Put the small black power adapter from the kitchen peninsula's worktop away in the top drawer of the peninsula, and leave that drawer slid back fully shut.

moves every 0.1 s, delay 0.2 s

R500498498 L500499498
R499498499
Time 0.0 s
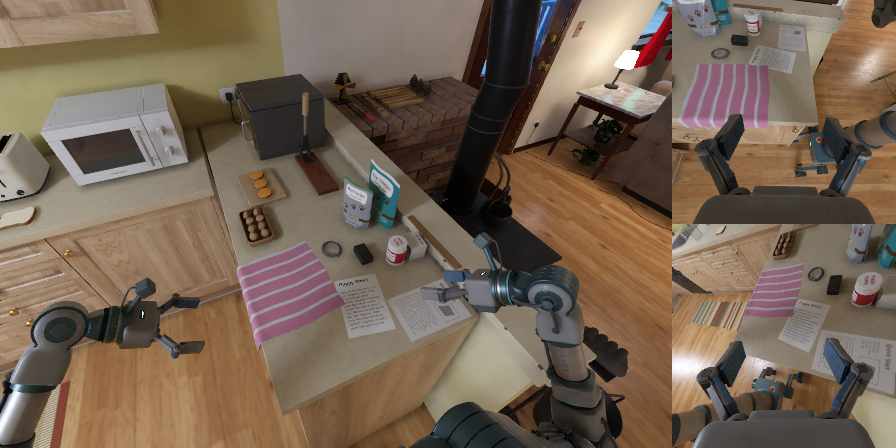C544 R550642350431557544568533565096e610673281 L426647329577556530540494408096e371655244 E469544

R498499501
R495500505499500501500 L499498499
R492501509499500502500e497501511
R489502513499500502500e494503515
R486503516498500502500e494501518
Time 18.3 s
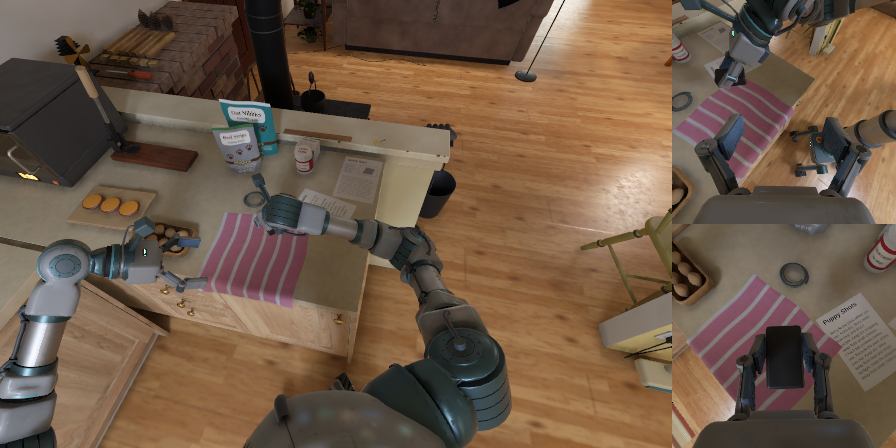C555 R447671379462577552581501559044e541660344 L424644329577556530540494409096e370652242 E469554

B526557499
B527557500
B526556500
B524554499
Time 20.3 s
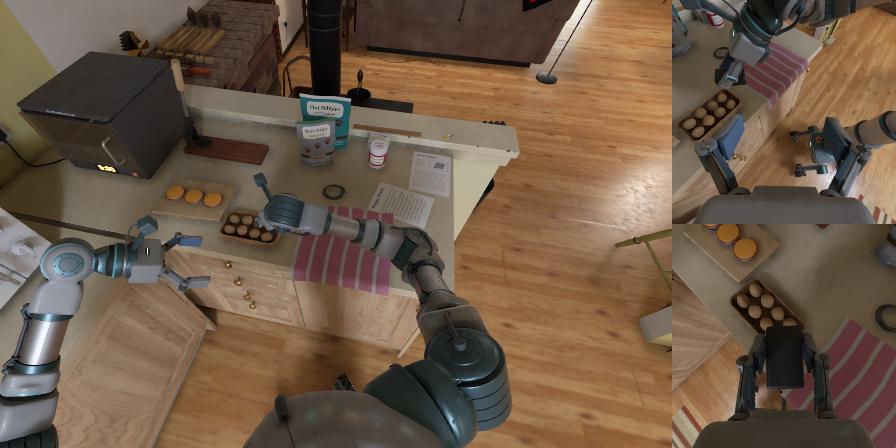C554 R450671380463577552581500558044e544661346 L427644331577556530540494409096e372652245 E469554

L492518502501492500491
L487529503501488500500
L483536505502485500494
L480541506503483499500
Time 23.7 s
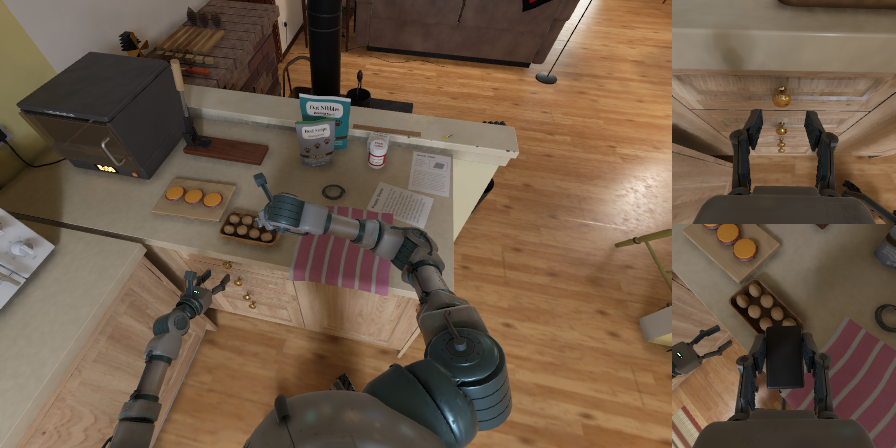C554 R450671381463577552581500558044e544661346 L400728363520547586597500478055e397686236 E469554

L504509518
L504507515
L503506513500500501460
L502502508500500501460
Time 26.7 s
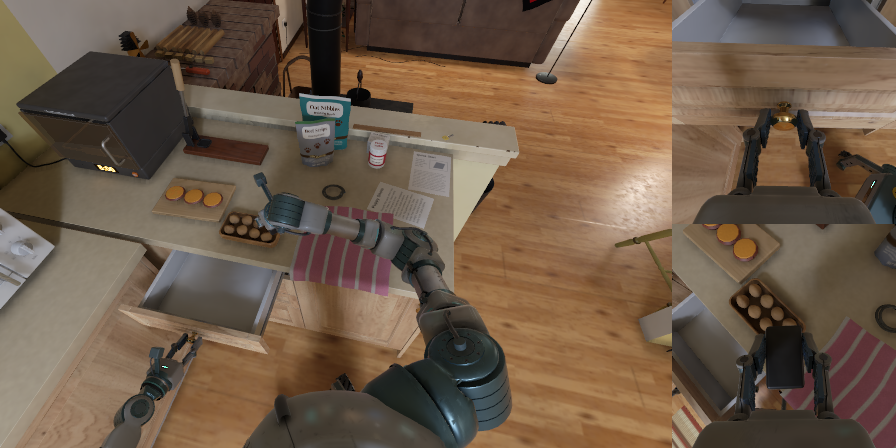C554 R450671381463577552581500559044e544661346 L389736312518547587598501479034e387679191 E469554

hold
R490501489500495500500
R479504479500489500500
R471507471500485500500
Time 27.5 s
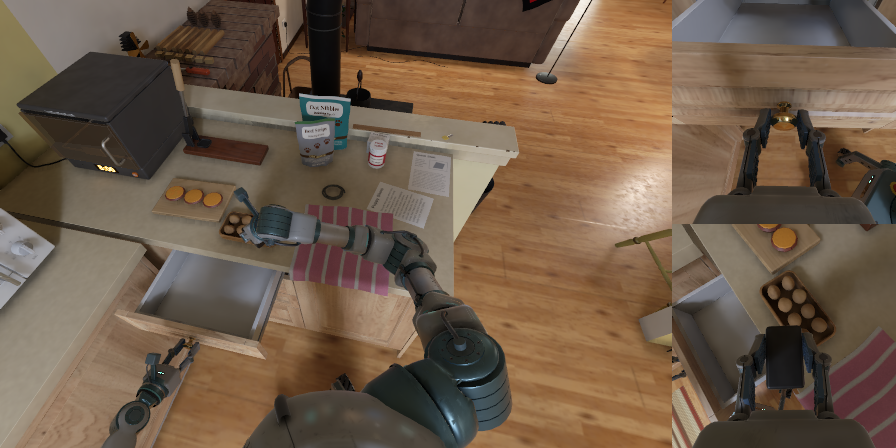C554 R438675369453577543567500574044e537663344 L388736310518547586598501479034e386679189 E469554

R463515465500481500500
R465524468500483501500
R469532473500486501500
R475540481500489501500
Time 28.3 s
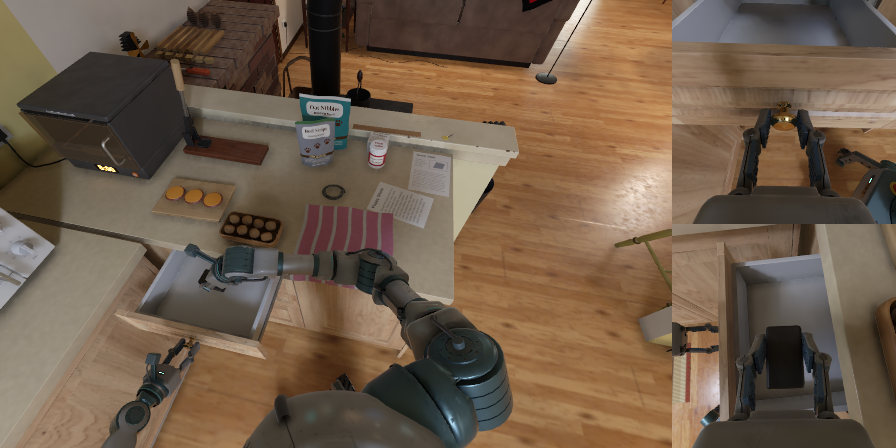C554 R408699345438577518528500596044e521670336 L388736310518547586598501479034e386679189 E469554

R493552502
R494546501
R496538501
R499527501
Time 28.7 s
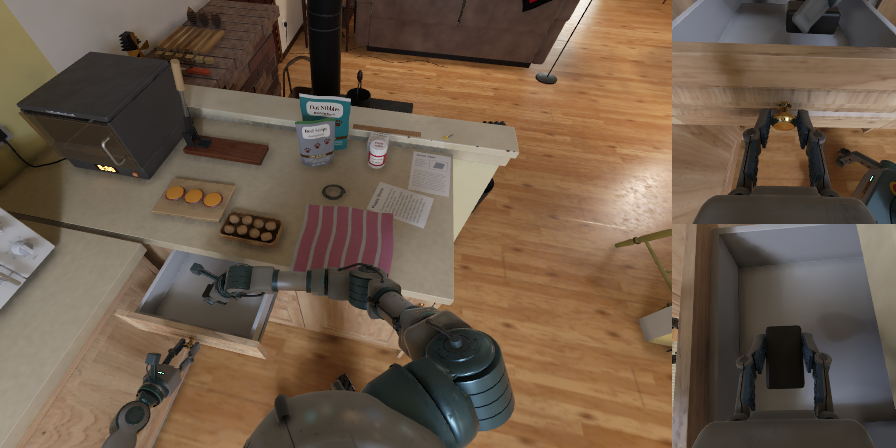C554 R403723345438577516526500597044e516676329 L388736310518547586598501479034e386679189 E469554

R500517501
R502511501
R502508500
R502504499
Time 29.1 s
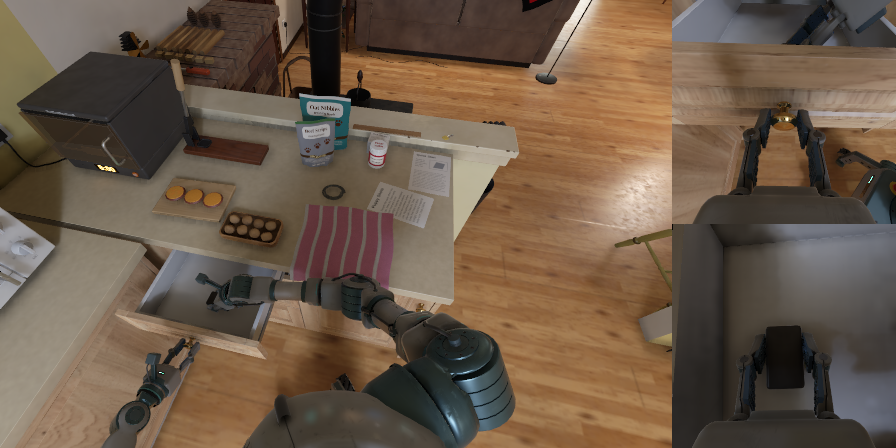C554 R401736346438577517526500597044e513679324 L388736310518547586598501479034e387679189 E469554

hold
hold
hold
R501498500500500500519
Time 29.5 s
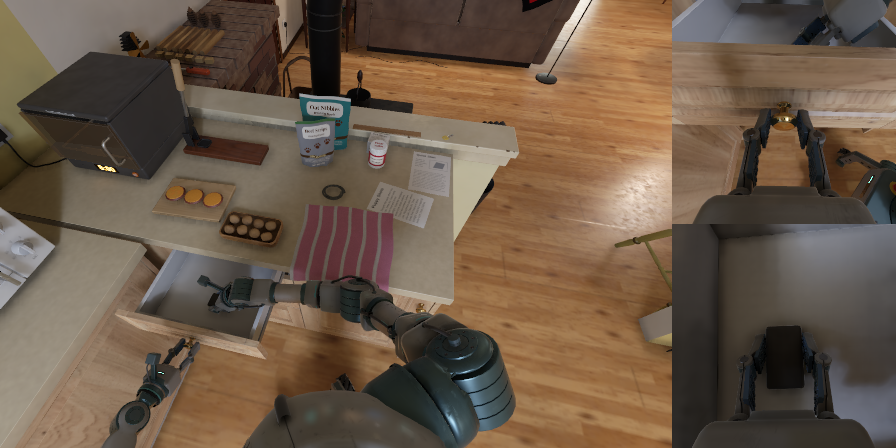C554 R401739346438577517526500596044e512679323 L388736310518547586598501479034e387679190 E469554

hold
R501497500
R502494499
R504485499
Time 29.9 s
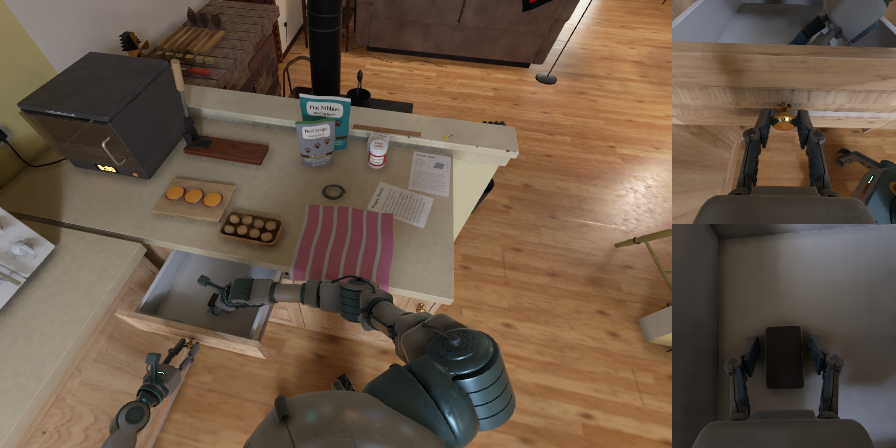C554 R401739346438577517526500596064e512679323 L388736310518547586598501479034e387679190 E469554

R506475499
R508464498
R511456498
R513451497
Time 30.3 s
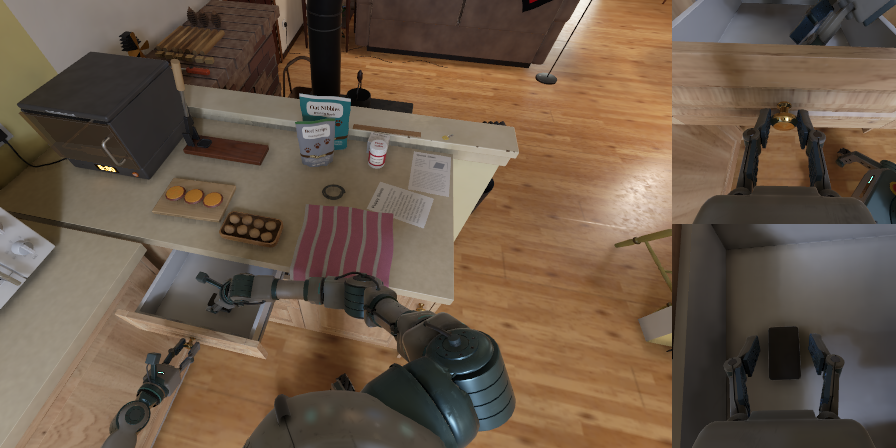C554 R403731346438577517526500596064e515679325 L388736310518547586598501479034e387679190 E469554

R516450497
R522453495
R528457494
R534462493
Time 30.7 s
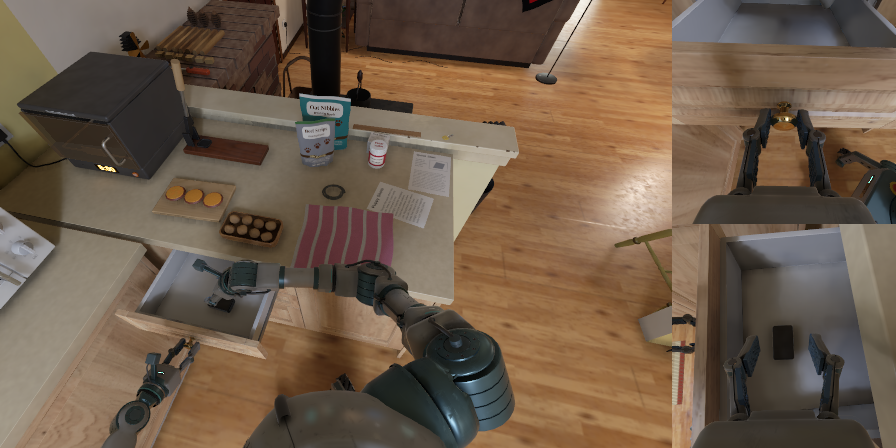C554 R409710345438576517526499596064e522675332 L388736310518547586598500479034e387679190 E469554

R539467491
R541471491499500500500
R539473492
R533478492
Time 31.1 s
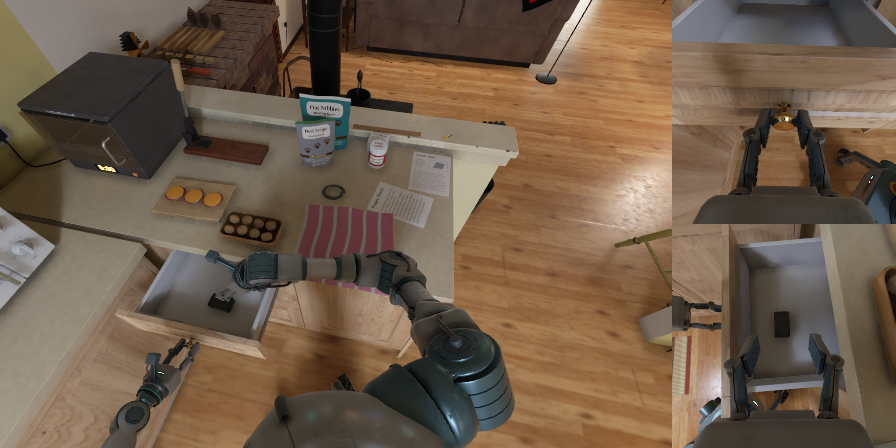C554 R425694341438576517526499596064e534672337 L388736310518547586598500479034e387679190 E469554

R525484494
R514491496
hold
hold
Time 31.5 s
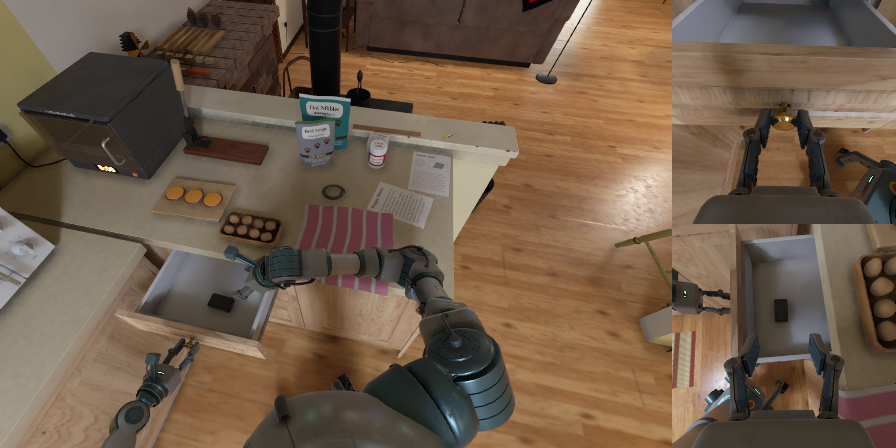C554 R437686338438576517526500596064e546670340 L388736310518547586598500479034e386679190 E469554

hold
hold
hold
hold
R500499499
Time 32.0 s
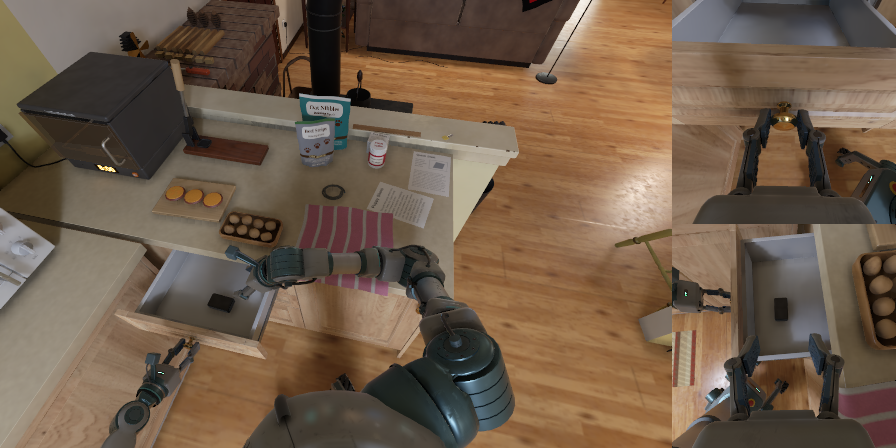C554 R438686338438577517526500597064e546670340 L388736310519547586598500479034e386679190 E469554

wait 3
L502497509
L504497520
L507497533
L509497541
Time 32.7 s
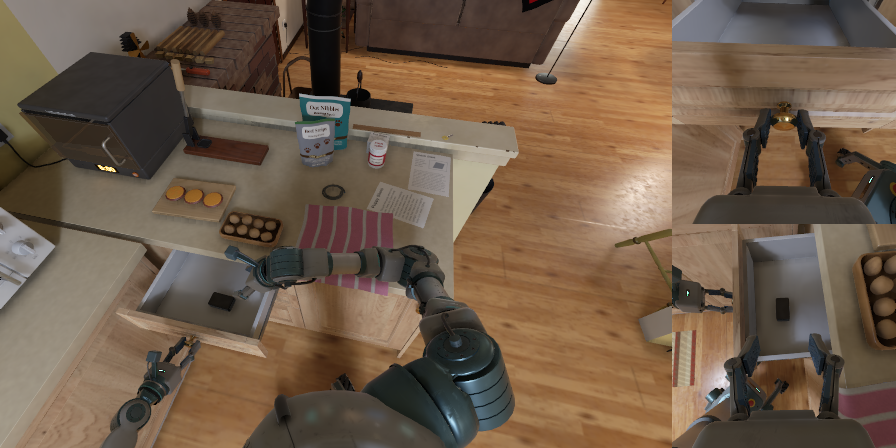C554 R437686339438577517526500597064e546670341 L388736313518547586598500479034e386679191 E469554

R501499502 L510497547
L511497551
L511497551
L511497551e513506549
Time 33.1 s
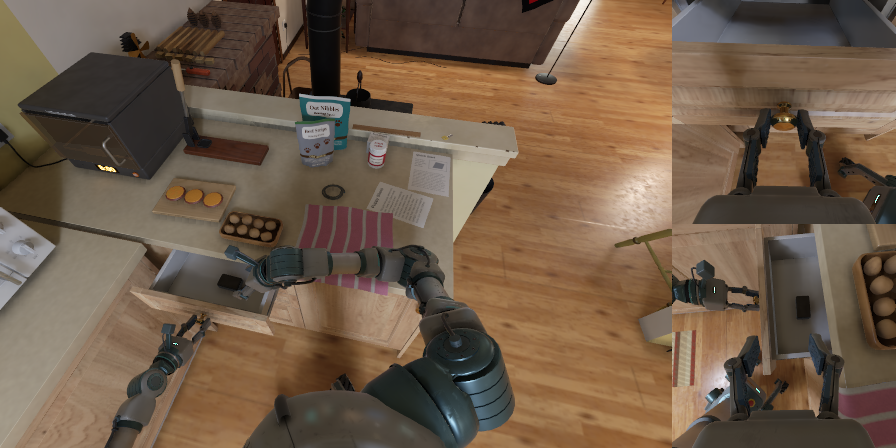C554 R437686339438577517526500596064e546670341 L392736331518548586598500479034e388684206 E469554

L511497551e513502551
L511497550e515499551
L510498546e517496548
L509498542e518494546
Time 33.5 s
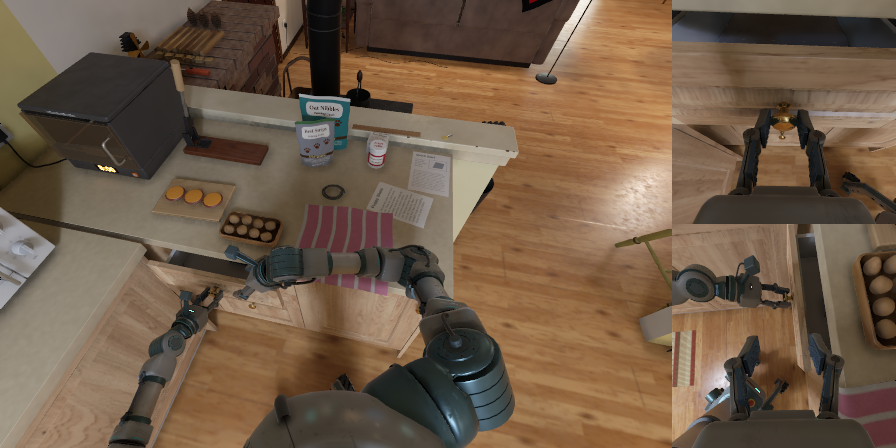C554 R437686339438577517526500596064e546670340 L396735353518548586598500479034e394687228 E469554

L507498534e517493538
L505498525e515493530
L503498517
L502498512
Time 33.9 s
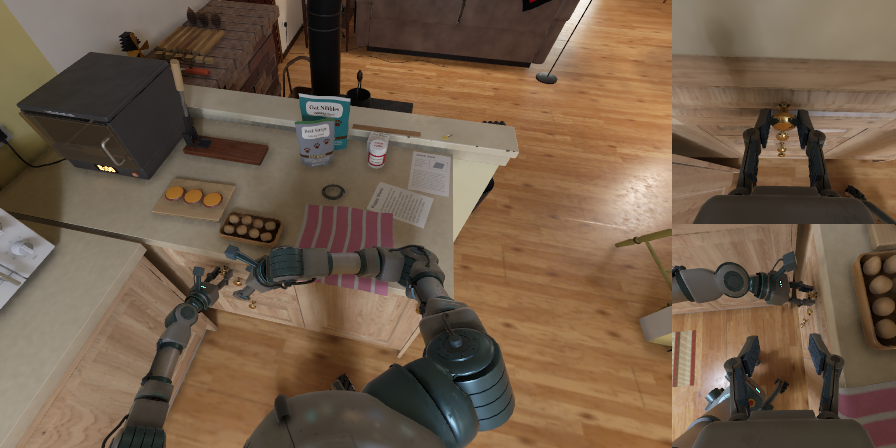C554 R437686338438577517526500596064e546670340 L400735370519547586598500479034e401685247 E469554

L502498509
L502498507
L501498503
hold
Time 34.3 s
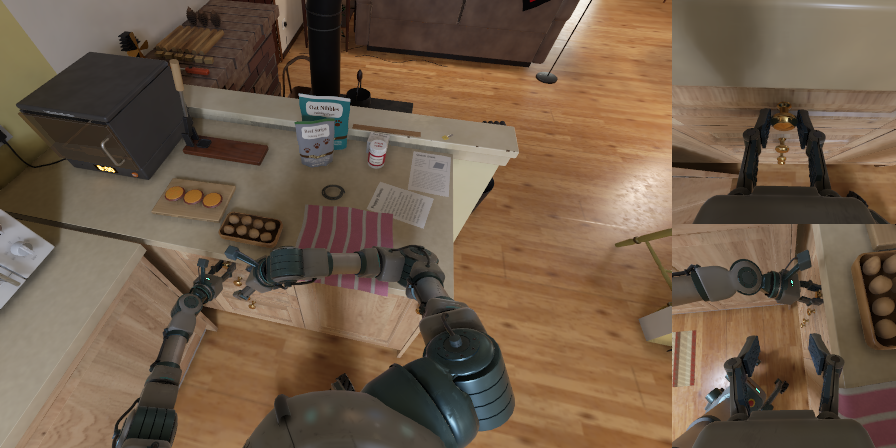C554 R437686338438577517526500596064e546670339 L401735376519547586598500479034e405682254 E469554

hold
hold
L500497501500499501528
hold
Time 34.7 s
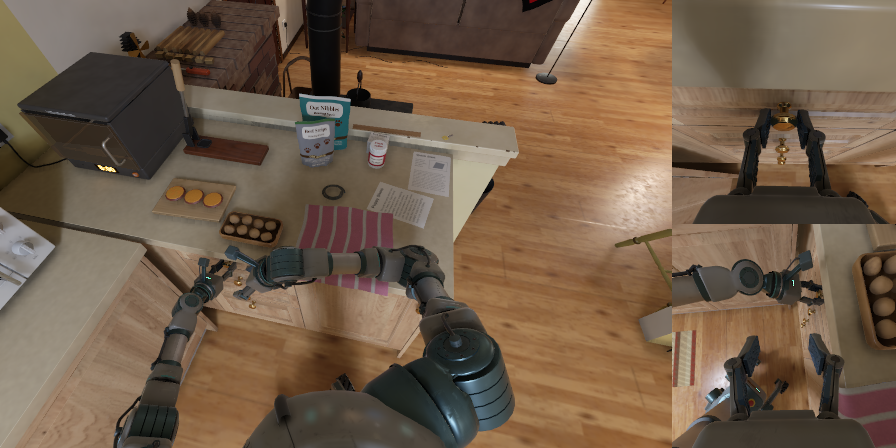C554 R437686338438577517526500597064e546670340 L402736377519547586598500479034e406682256 E469554

L501496501499500500500
L501495497
L499492489
L496491478
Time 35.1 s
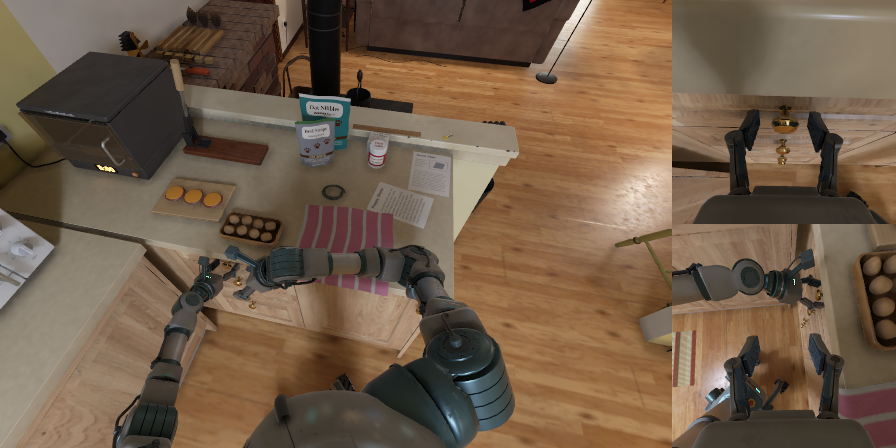C554 R438686338438577517526500597064e546670339 L402735377518548586598500479062e406682255 E469554

L494487468
L493485462
L493484460e478503458
L493484461e481500461
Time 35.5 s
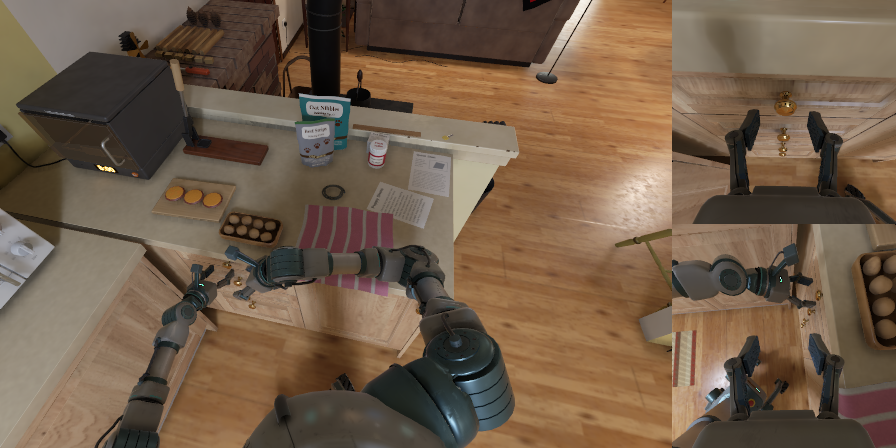C554 R437686338438577517526500597064e546670339 L399731366518548586598500480062e399684245 E469554

L495487468e486499469
L497490477e491498479
L498494488
hold
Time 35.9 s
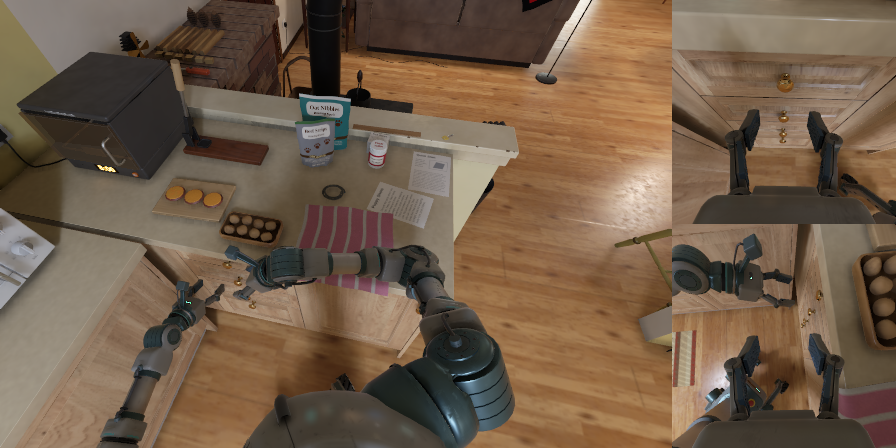C554 R438686338438577517526500597064e546670340 L396726352518548586598500480062e391684228 E469554

hold
hold
L502498499
hold
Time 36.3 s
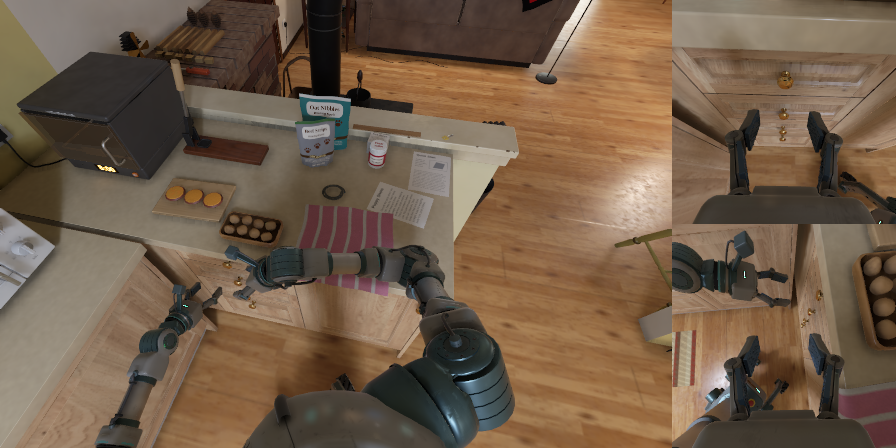C554 R438686338438577517526500597064e546670340 L396725350518548586598500479062e390684224 E469554

hold
hold
hold
hold
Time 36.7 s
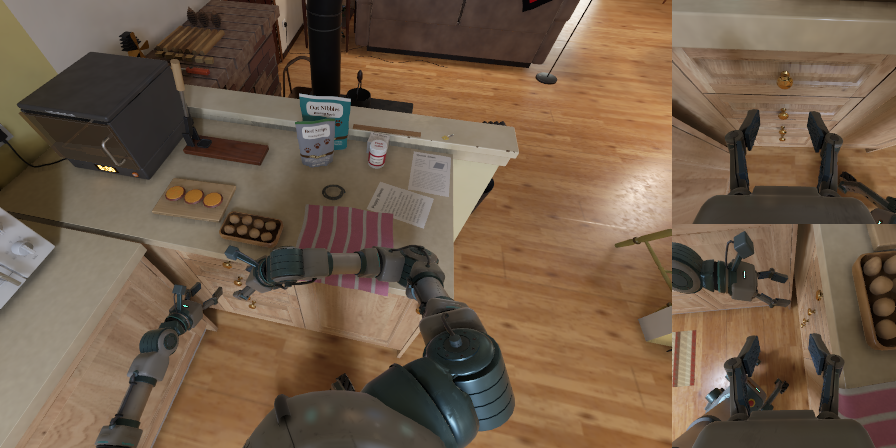C554 R438686338438577517526500597064e546670340 L396725350518548586598500479062e390684224 E469554

hold
hold
hold
hold
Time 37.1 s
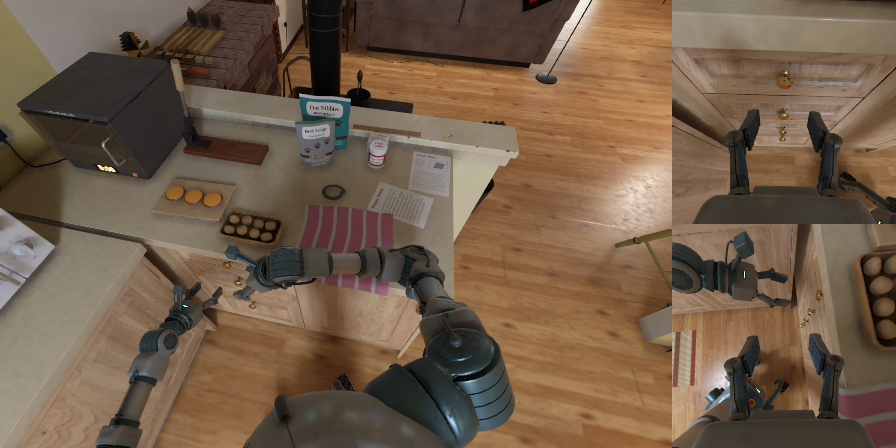C554 R438686338438577517526500597064e546670340 L396725350518548586598500479062e390684224 E469554

done
